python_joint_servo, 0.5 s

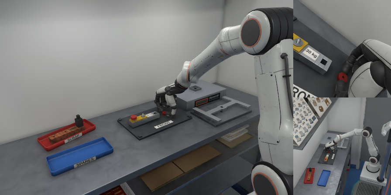R joints 9 16 108 28 24 -53, 689 -37 11, 4 1 -100, 99 16 4, 8, tips 25 45 154, 25 89 155, 9 61 96, -14 58 85, -30 57 77. Torso joints 368. Base. Camera -151 450 531, 83 -38 -40, -43 -90 -3
arm.servo_j([0.163, 0.283, 1.890, 0.482, 0.425, -0.917])
arm.gripper.move(0.008)
arm.move_thumb(0.025, 0.045, 0.154)
arm.move_index(0.025, 0.089, 0.155)
arm.move_middle(0.009, 0.061, 0.096)
arm.move_ring(-0.014, 0.058, 0.085)
arm.move_little(-0.030, 0.057, 0.077)
torso.move(0.368)
base.move(0.000, 0.000, 0.000)

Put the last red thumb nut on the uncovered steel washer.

arm.servo_j([0.164, 0.271, 1.882, 0.450, 0.445, -0.894])
arm.gripper.move(0.000)
arm.move_thumb(0.024, 0.049, 0.153)
arm.move_index(0.025, 0.085, 0.155)
arm.move_middle(0.009, 0.063, 0.089)
arm.move_ring(-0.014, 0.060, 0.080)
arm.move_little(-0.030, 0.059, 0.073)
